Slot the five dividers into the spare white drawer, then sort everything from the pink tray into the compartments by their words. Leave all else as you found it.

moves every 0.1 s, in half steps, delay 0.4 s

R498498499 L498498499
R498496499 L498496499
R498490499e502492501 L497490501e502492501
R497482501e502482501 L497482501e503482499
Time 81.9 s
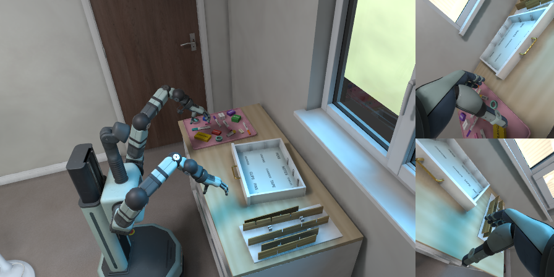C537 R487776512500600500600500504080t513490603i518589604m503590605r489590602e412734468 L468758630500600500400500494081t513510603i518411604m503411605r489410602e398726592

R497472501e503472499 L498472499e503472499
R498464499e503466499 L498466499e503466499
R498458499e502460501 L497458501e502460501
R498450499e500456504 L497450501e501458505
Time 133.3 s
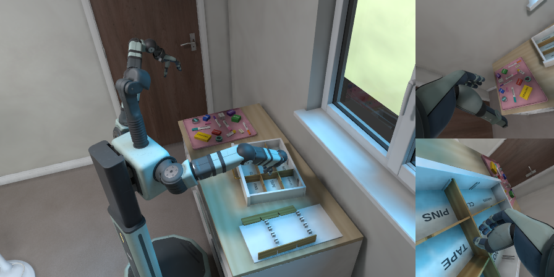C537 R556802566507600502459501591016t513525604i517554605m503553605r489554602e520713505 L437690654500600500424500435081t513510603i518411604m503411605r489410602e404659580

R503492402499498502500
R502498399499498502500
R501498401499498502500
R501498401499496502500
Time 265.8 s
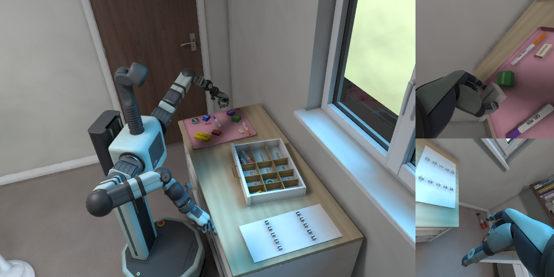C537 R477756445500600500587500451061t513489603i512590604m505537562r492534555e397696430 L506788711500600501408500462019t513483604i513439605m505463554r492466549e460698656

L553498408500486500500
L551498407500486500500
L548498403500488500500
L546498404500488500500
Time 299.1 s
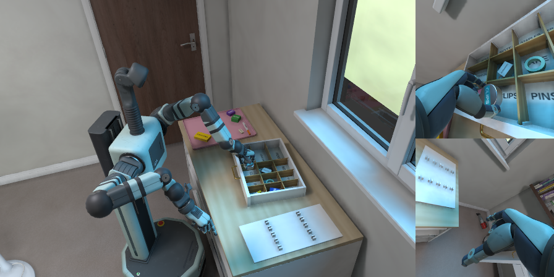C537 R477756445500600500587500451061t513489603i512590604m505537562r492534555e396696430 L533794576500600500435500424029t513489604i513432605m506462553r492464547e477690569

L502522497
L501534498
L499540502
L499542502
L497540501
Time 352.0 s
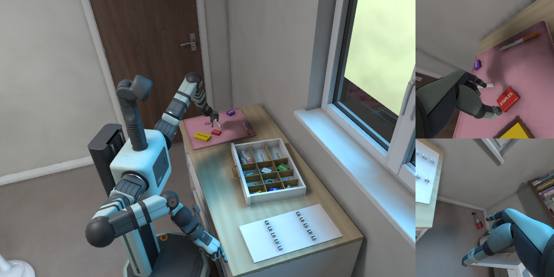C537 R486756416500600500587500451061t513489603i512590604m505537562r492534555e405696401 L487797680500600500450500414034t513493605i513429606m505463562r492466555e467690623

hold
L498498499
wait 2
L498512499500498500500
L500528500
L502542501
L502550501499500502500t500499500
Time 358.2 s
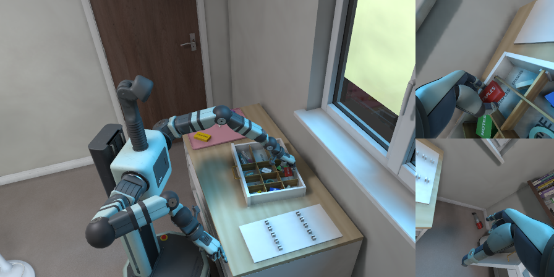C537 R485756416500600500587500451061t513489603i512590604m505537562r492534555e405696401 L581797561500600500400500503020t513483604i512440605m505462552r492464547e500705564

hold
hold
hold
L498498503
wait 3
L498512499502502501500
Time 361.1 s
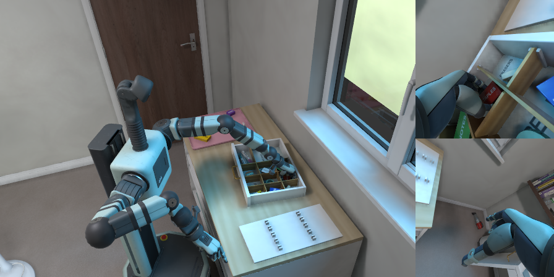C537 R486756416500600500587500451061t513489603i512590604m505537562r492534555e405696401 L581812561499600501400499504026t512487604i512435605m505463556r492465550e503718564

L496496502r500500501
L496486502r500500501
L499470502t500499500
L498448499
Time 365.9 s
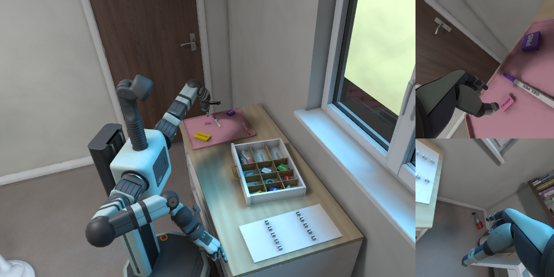C537 R486756416500600500587500451061t513489603i512590604m505537562r492534555e405696401 L474797711499600500515500401022t513485604i513437605m505463562r492466556e465704632

L498498496
hold
L499498497
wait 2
L499512497
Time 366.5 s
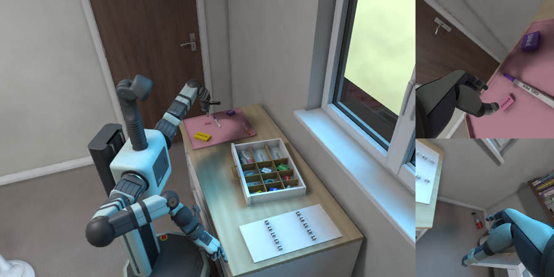C537 R486756416500600500587500451061t513489603i512590604m505537562r492534555e405695401 L474797711499600500515500401022t513485604i513437605m505463562r492466556e465704632

L499526497
L500542496
L500550496500502500500t500498500i500502500
L498548496t500499500i500501500
L498540499500500500500t500494499i500505499m500500499r500500499
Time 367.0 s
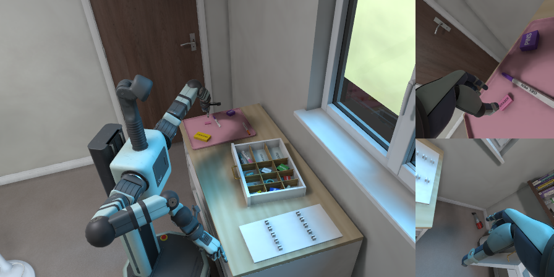C537 R486756416500600500587500451061t513489603i512590604m505537562r492534555e405695401 L475800710499600500515500401022t513485604i513437605m505463562r492466556e465706632

L498532499t500499500i500501500m499500500r500500499
L498524499t500496500i500504500m500500501r500500501
L498512499t500497500i500503500m500500501r500500501
L498504499t500496500i500504500
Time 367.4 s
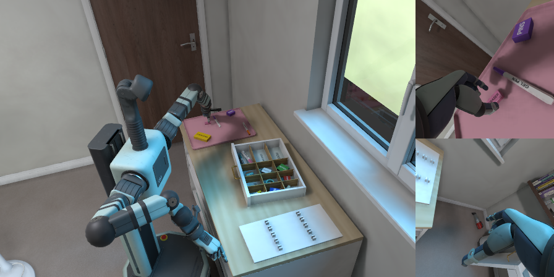C537 R486756416500600500587500451061t513489603i512590604m505537562r492534555e405696401 L475811710499600500514500401019t513483604i513439605m505463562r492466555e464714635

Lt500496500i500504500
Li500504500
Lt500496500i500504500
Li500504500
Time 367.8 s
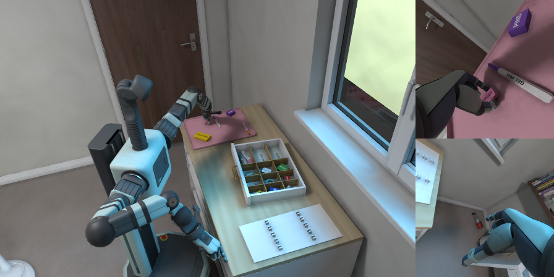C537 R486756416500600500587500451061t513489603i512590604m505537562r492534555e405696401 L475815710499600500515500401013t513479604i513442605m505463563r492466556e464717636

Lt500499500i500503500
Lt500497499i500504499m500500499r500500499
Lt500493498i501508498m500500497r500500498
Lt501489497i502511497r500500497
L498494499m500500497
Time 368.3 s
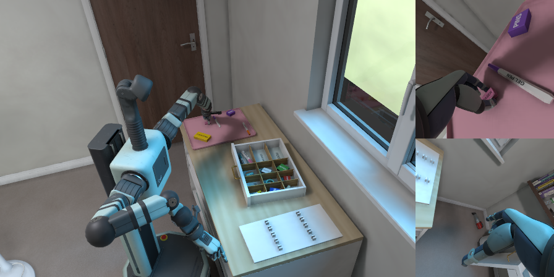C537 R486756416500600500587500451061t513489603i512590604m505537562r492534555e405695401 L475814710499600500514500401009t513476605i513446606m505463563r492466556e464717636

L498482499t501488497i501511497m500500497r500500498
L499462497r500500498
L499436497m500500497r500500498
L500414496i502511496r500500498
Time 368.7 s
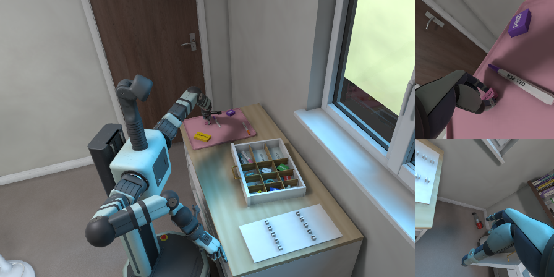C537 R486756416500600500587500451061t513489603i512590604m505537562r492534555e405695401 L475814710499600500514500401007t513475604i514447605m505463560r492466553e464717636

L509404485500504500500
L526412469500508500500m500500498r500500498
L548442447503514499500
L564472431504520500500
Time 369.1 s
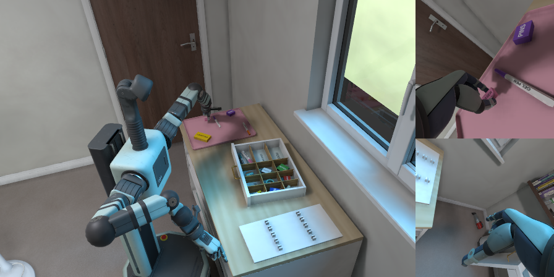C537 R486756416500600500587500451061t513489603i512590604m505537562r492534555e405696401 L476802709499600500514500401007t513475604i513447605m505463556r492466551e466707632

L573490425504522500500m500499498r500499498
L574498423503522499500
L573500420503522499500
L572498422504522498500
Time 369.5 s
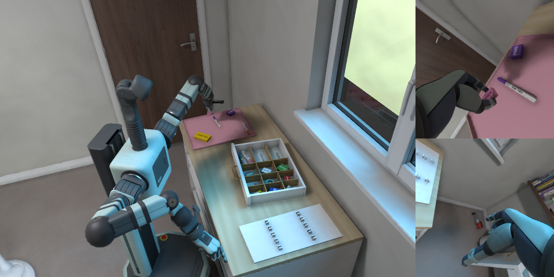C537 R485756416500600500587500451061t513489603i512590604m505537562r492534555e405695401 L485789699500600502504502400007t513475604i513447605m505463555r492466549e471693622

L572498422502522497500r500499499
L572500422503522499500
L572500422503524499500
L572500422504524498500
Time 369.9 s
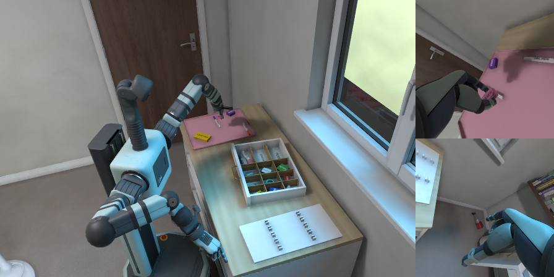C537 R486756416500600500587500451061t513489603i512590604m505537562r492534555e405695401 L502788682501600505487505401008t513475604i513447605m505462553r492465548e477689613

L570500421504522498500
L569498420503522499500
L565498418503522499500
L564500417502522497500
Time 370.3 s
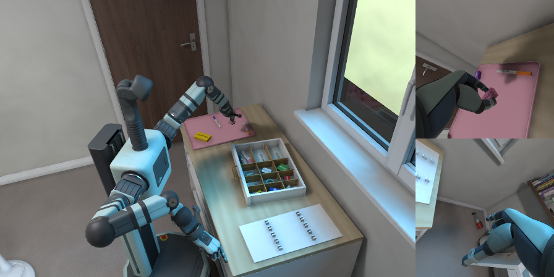C537 R486756416500600500587500451061t513489603i512590604m505537562r492534555e405696401 L519789665503600507470508405008t513475604i513447605m505462553r492464547e483688603

L562500416502524497500
L560500415504524498500
L558498411504524498500
L556498410502524497500
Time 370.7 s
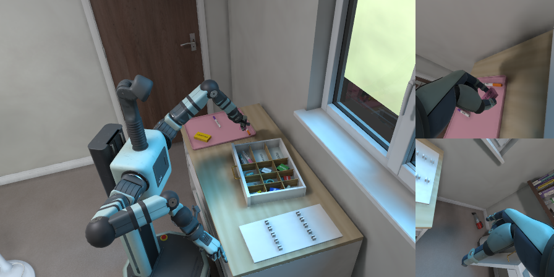C537 R486756416500600500587500451061t513489603i512590604m505537562r492534555e405696401 L535788647506599509454511412007t513475604i513447605m505462553r492464547e488688592

L554498409502524497500
L552500410502524497500
L549500406502524497500
L546500407502524497500
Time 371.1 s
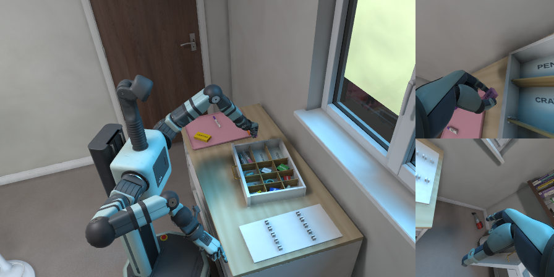C537 R486756416500600500587500451061t513489603i512590604m505537562r492534555e405696401 L548788627509599510439514422007t513475604i513447605m505462553r492464547e492689581

L545498406502524497500
L541498404502524497500
L540498403502524497500
L537500403502524497500
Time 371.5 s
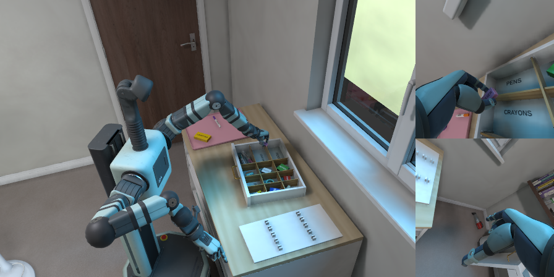C537 R486756416500600500587500451061t513489603i512590604m505537562r492534555e405696401 L560789606513599510426517435007t513475604i513447605m505462553r492464547e494691570

L537500403501524494500
L540500403501524494500
L537500403502524497500
L537498403502524497500
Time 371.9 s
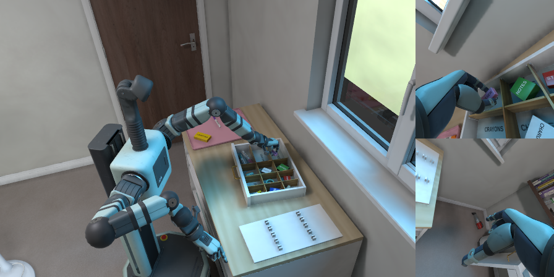C537 R486756416500600500587500451061t513489603i512590604m505537562r492534555e405696401 L569789585517598510416520450007t513475604i513447605m505462553r492464547e494694560

L537498403500524496500
L535504407500524496500
L531516421502520497500
L523528439502516497500
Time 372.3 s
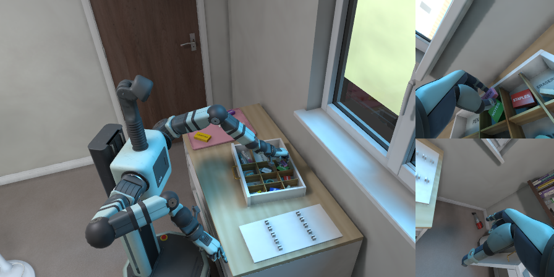C537 R486756416500600500587500451061t513489603i512590604m505537562r492534555e405696401 L579789563522597508409523467007t513475604i513447605m505462553r492464547e495699551

L513532466499510497500
L504530489
L499516502
hold
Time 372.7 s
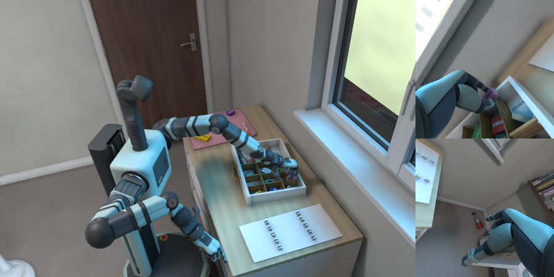C537 R486756416500600500587500451061t513489603i512590604m505537562r492534555e405696401 L586792544525597506405526481007t513475604i513447605m505462553r492464547e496707545

hold
hold
hold
hold
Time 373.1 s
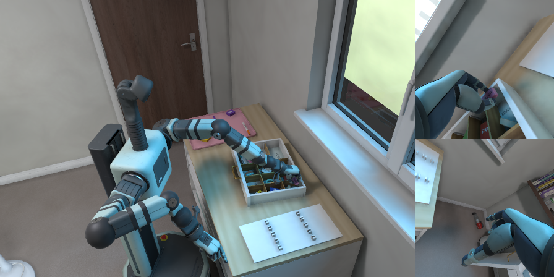C537 R485756416500600500587500451061t513489603i512590604m505537562r492534555e405696401 L587796543526596505405526483007t513475604i513447605m505462553r492464547e497711545

hold
L497498505
L499498506
hold
L498500503
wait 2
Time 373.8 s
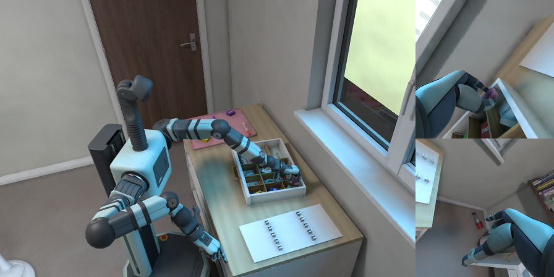C537 R486756416500600500587500451061t513489603i512590604m505537562r492534555e405696401 L587796543526596505405526483007t513475604i513447605m505462553r492464547e497711545

L498506499502500501500
L499518495502498501500
L499532495502498501500
L498542499
L499544502
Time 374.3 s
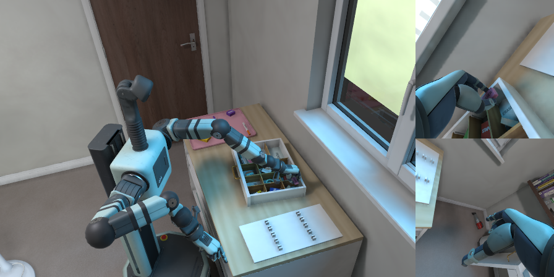C537 R485756416500600500587500451061t513489603i512590604m505537562r492534555e405696401 L587797543526596505405526483007t513475604i513447605m505462553r492464547e497712545

L498538503
L498532503
L498526503t501489497i501510497
L499516502t501495499i501505499
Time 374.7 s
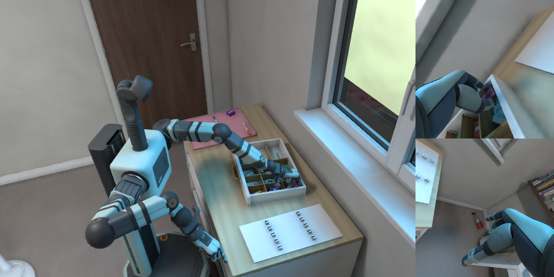C537 R486756416500600500587500451061t513489603i512590604m505537562r492534555e405696401 L587805542525597506405526482007t513475604i513447605m505462553r492464547e498720544

Lt500501500i501500500
L497500501i500499500
Lt500501500
Lt500501500i500499500
